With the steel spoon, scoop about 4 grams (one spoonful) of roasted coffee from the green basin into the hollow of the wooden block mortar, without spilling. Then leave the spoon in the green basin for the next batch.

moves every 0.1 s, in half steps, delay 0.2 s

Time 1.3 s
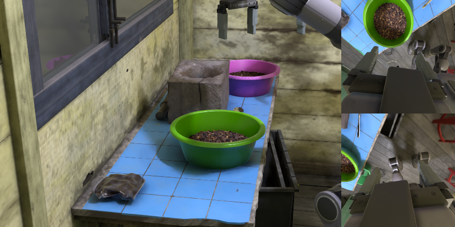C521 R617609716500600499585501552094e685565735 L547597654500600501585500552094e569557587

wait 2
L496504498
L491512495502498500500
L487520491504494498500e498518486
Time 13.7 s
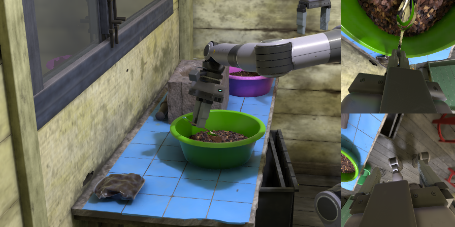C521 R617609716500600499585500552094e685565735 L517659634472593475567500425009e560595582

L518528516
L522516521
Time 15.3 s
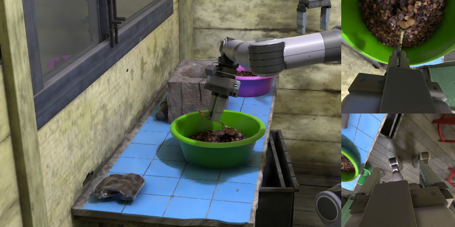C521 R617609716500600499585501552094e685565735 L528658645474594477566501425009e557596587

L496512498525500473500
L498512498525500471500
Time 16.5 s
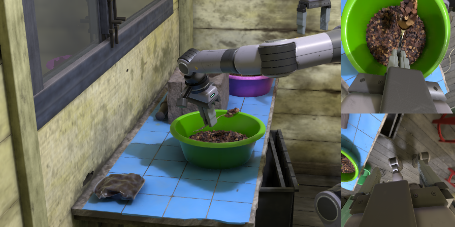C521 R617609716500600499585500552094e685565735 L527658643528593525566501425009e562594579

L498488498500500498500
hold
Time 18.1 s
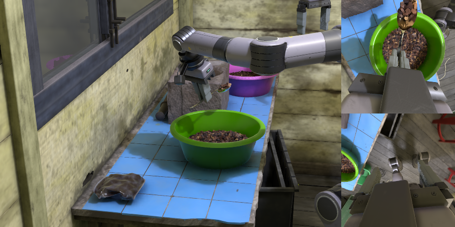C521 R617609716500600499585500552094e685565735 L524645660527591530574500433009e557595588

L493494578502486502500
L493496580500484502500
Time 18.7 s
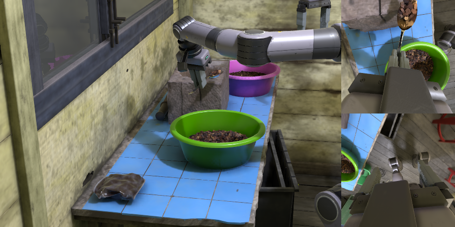C521 R617609716500600499585500552094e685565735 L522643686522591534584500446009e551594606

L493500582500486502500
L493500578502484500500
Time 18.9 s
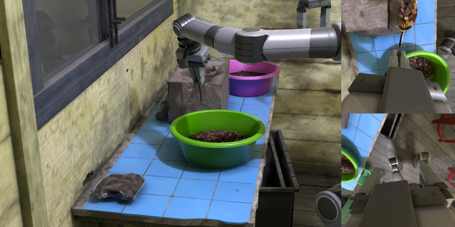C521 R617609716500600499585500552094e685565735 L521642695520591535587500451009e550594613

Re500500500 L495498578502484500500e506492571
L494498576500486504500
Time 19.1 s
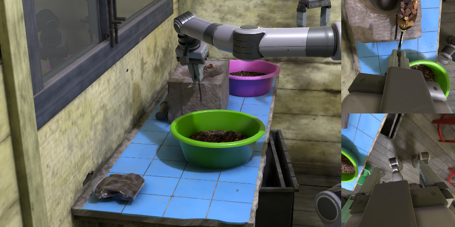C521 R617609716500600499585500552094e685565735 L521643704518591536590500456009e550595621

L492496568499490508500
L494498556497492512500
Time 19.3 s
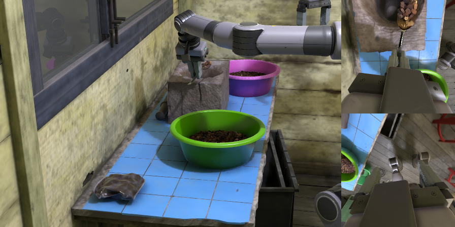C521 R617609716500600499585500552094e685565735 L520642712516591538592500461009e551594629

L493494542494494517500
L493492527494496521500
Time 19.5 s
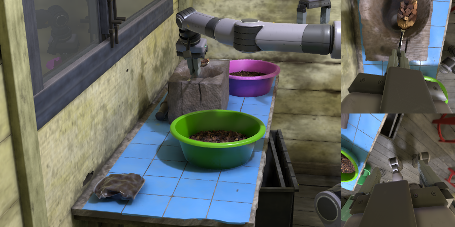C521 R617609716500600499585500552094e685565735 L519642719512592537593502465009e553593637

L492492513491500527500
L493492505489502531500
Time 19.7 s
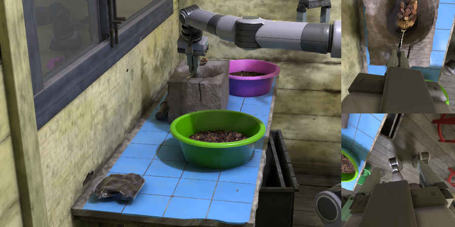C521 R617609716500600499585500552094e685565735 L519642723504594535594508466009e554593642

L496490504488502533500
L496492502486504533500
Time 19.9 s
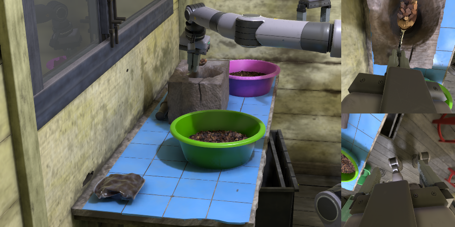C521 R617609716500600499585500552094e685565735 L518641724494595531592517466009e554591643

L496492502489506531500e502482504
L498492502490506533500e502478500
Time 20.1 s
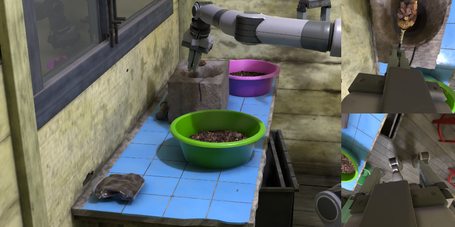C521 R617609716500600499585500552094e685565735 L518640725482595527589527464009e554589643

L496492502492508533500
L496492504494510532500
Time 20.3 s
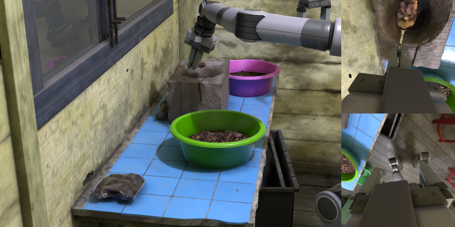C521 R617609716500600499585500552094e685565735 L517639725471593523584536461009e555587643

L496492504496510532500
L496494504496512534500
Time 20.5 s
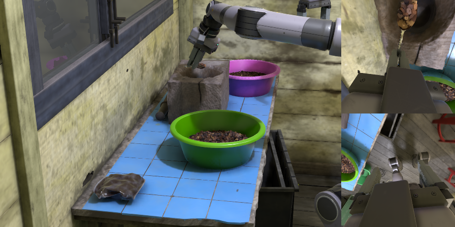C521 R617609716500600499585500552094e685566735 L517639725460589522578546457009e555585643

L498496504498514534500
L499494506498514532500
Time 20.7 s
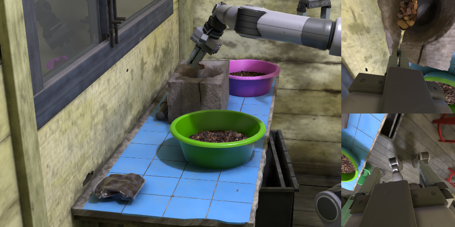C521 R617609716500600499585500552094e685566735 L516638726450584523570554453009e555585642

L497494506498512532500
L497494506498512532500
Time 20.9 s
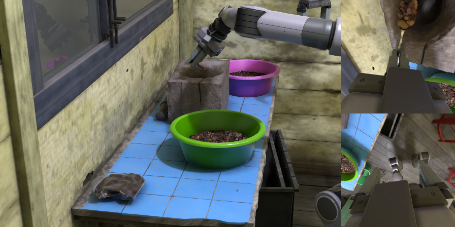C521 R617609716500600499585500552094e685566735 L516638726441577525559563449009e554584641

L500496504500514532500
L500496502502516532500
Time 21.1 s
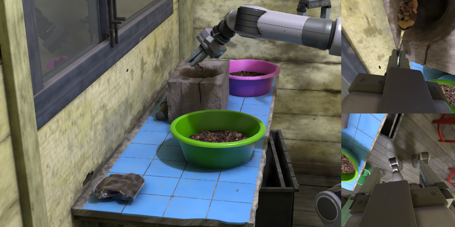C521 R617609716500600499585500552094e685566735 L516637727433569528549569447009e554584641

L500498502505516531500
L500498504507516531500
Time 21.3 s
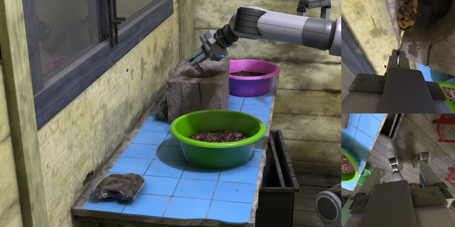C521 R617609716500600499585500552094e685566735 L516636727426560532537575445009e554585640

L500498504509518531500
L500498502509518529500e495510487
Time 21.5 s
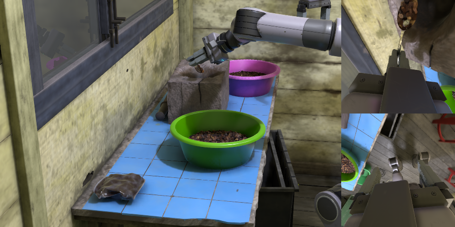C521 R617609716500600499585500552094e685566735 L516636727422550538524579444009e553586639

L502498502509518529500
L502498502509516527500
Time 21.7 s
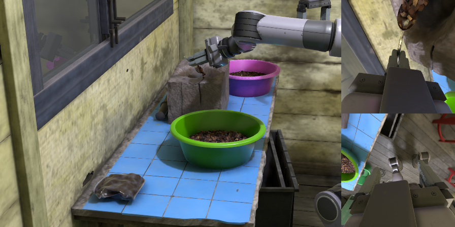C521 R617609716500600499585500552094e685566735 L516636728420542543514583446009e553587637

L500500502506514521500
L500498502504512517500
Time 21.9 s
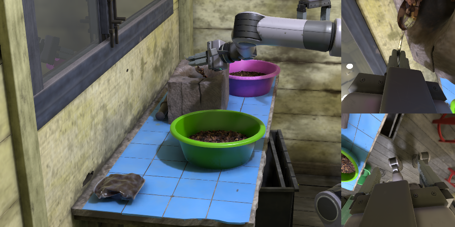C521 R617609716500600499585501552094e685565735 L516636728419529551498586449009e552588635

L502498500505508513500
L500500500503504508500
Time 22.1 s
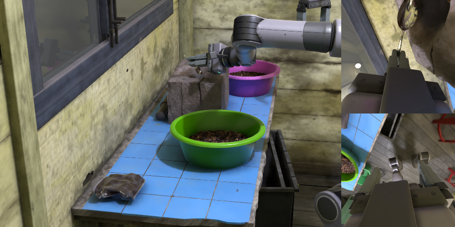C521 R617609716500600499585500552094e685565735 L516636728420522555490586451009e552590634

hold
hold
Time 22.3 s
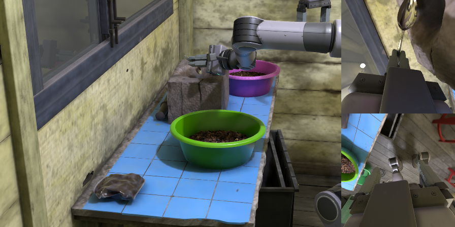C521 R617609716500600499585500552094e685565735 L516636728420518558485587453009e552591633

hold
L500500500
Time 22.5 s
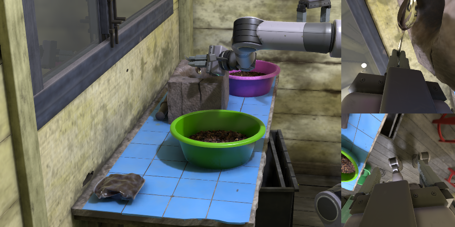C521 R617609716500600499585500552094e685565735 L516636728420517558484587453009e552592633

hold
L500498498
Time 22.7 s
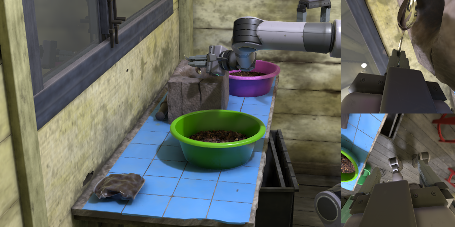C521 R617609716500600499585500552094e685565735 L516636728420517558484587453009e552592633

L501490492500498496500
L502478484501498490500
L503468470500496484500
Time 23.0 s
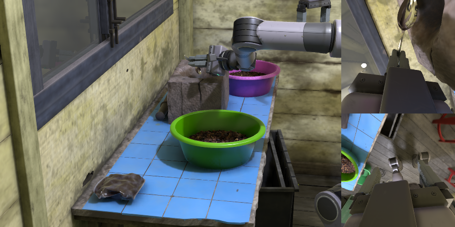C521 R617609716500600499585500552094e685565735 L516635728420517558484587453009e552592633

L503462452499494476500
L503464434498492466500
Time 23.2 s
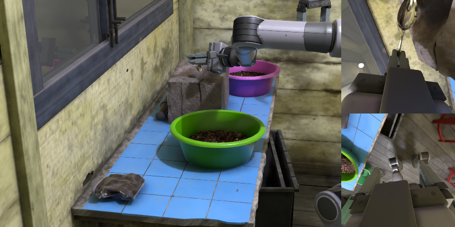C521 R617609716500600499585500552094e685565735 L516632725421521557489587453009e551590631

L507474420496490459500
L510490413495490455500e508488408
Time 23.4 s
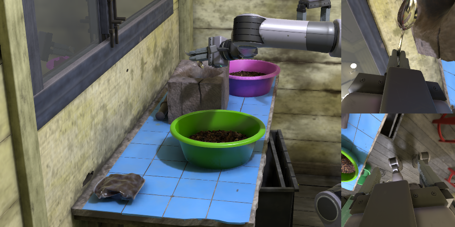C521 R617609716500600499585500552094e685565735 L517628719422530555500588452009e551587624

L513502405494490449500e514496409
L515510401494490447500
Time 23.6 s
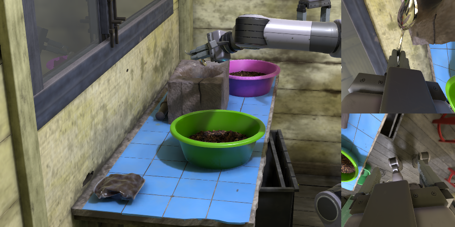C521 R617609716500600499585500552094e685565735 L518625710426543552515586451009e551586614

L517512401492492447500
L517512403490494447500
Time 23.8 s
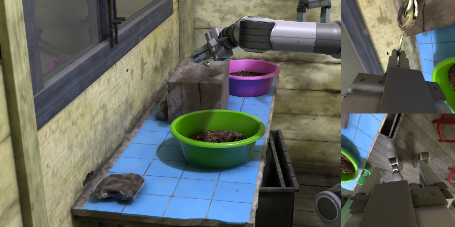C521 R617609716500600499585501552094e685565735 L519626700434558548533580449009e552585604

L517510403490496449500
L517508403488496448500
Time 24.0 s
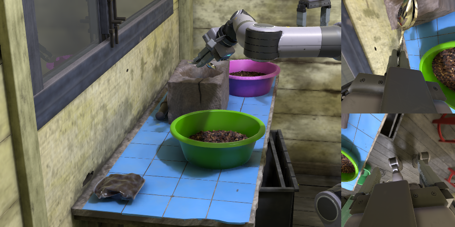C521 R617609716500600499585500552094e685565735 L521627689446571545549570448009e555588594

L519510403486498446500
L520514408486500448500
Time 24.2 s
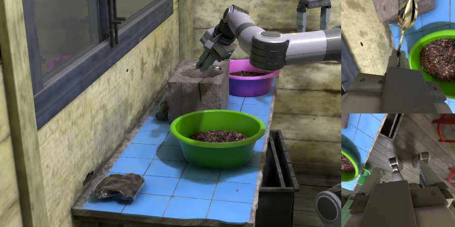C521 R617609716500600499585501552094e685565735 L523628678460582541561558446009e557592587

L518522413487500454500
L515542423488500460500
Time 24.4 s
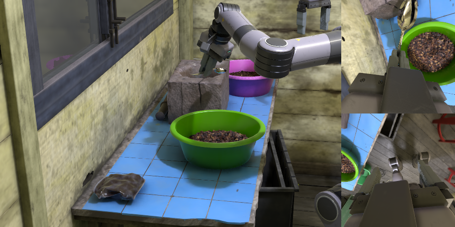C521 R617609716500600499585501552094e685565735 L525629668477590537571542443009e560595582

L513564437488502466500
L509588453491502475500
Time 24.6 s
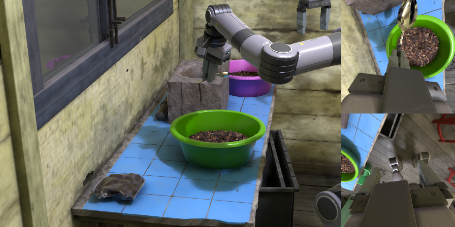C521 R617609716500600499585501552094e685565735 L527632659492594533577527442008e562597579

L508602465492502483500e509514491
L506608468494502485500
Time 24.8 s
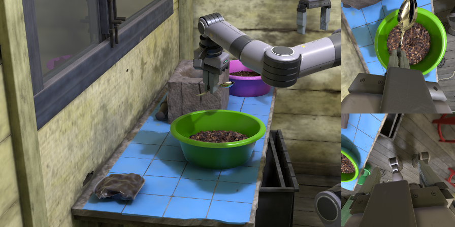C521 R617609716500600499585501552094e685565735 L528640653504596529578515440008e563599577

L505608472495500487500
L505600476495500489500e493486505
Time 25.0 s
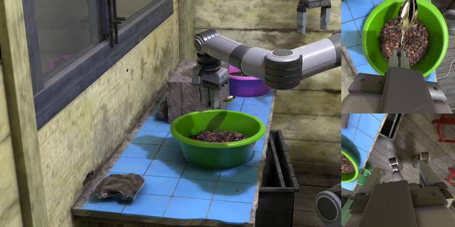C521 R617609716500600499585501552094e685565735 L529651650510596526579509439008e564600576

L504582482497502492500e488482515
L502564486e486490517
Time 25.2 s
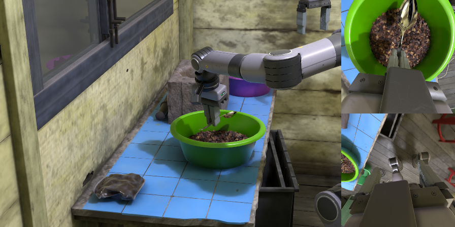C521 R617609716500600499585500552094e685565735 L529664647514596524579504439008e564600576

L501548492498500498500e491492513
L500534496
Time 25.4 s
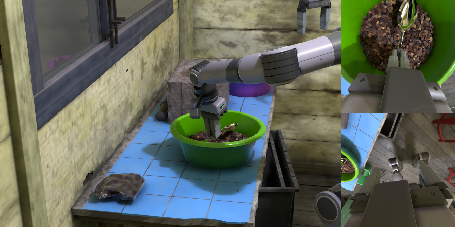C521 R617609716500600499585501552094e685565735 L530672645518596523579501438008e563598578

L500522498
L500514500
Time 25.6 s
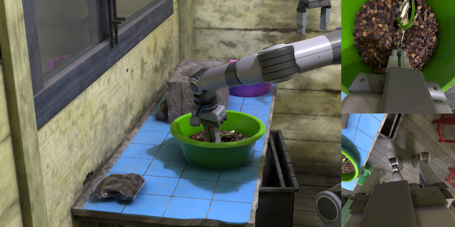C521 R617609716500600499585500552094e685565735 L530677644518596523579500438008e562597579

L500508500500500500523
hold
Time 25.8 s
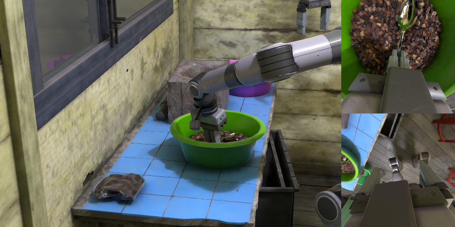C521 R617609716500600499585500552094e685565735 L530679644518596523579500438008e561597580

L500502500
hold
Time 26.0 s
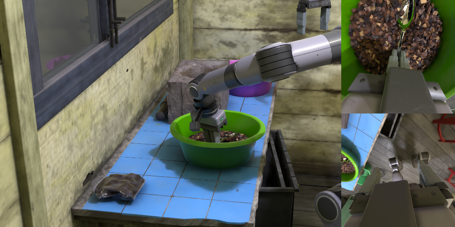C521 R617609716500600499585500552094e685565735 L530680644518596523579500438008e561597581

hold
hold
